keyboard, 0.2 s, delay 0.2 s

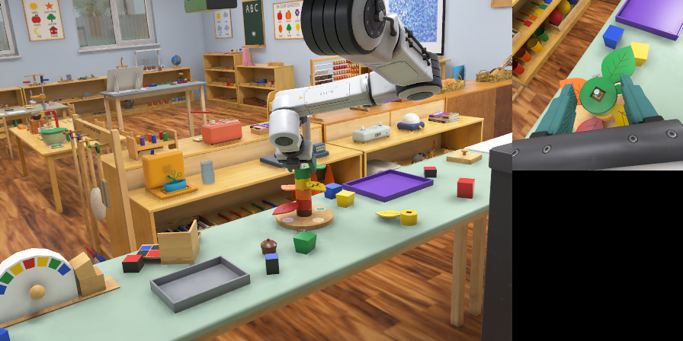R 103 403 1384, 23 65 72, 95 0 -30, 58. Base. Camera 1368, -2 28 96, 100 7 0

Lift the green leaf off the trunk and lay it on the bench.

> x40
